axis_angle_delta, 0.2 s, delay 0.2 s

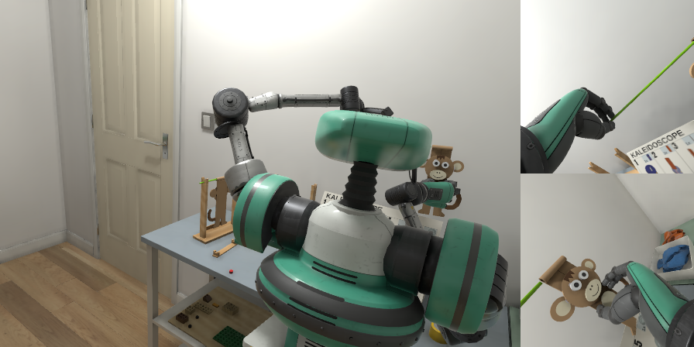R 554 -111 400, 98 16 -9, 17 -99 1, 39, tips 13 19 124, 23 72 125, 6 75 125, -11 43 56, -22 42 51. L 531 139 507, 47 10 -88, -88 1 -47, 0, tips 15 -39 125, 24 -55 125, 6 -52 125, -10 -43 55, -22 -42 51. Base. Camera -611 -165 677, 83 49 -27, 53 -85 8

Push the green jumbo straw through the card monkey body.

right position: 0.0 0.0 0.0; gripper: 2.4; thumb: 0.3 2.2 -0.5; index: -0.1 -0.9 -0.2; middle: 0.0 -1.1 -0.3; ring: 0.0 0.0 0.0; little: 0.0 0.0 0.0
left position: 0.2 -0.9 0.1; thumb: 0.0 -1.1 -0.3; index: -0.1 0.4 -0.2; middle: -0.1 0.6 -0.3; ring: 0.0 0.1 0.1; little: 0.0 0.0 0.0
base: 0.0 0.0 0.0
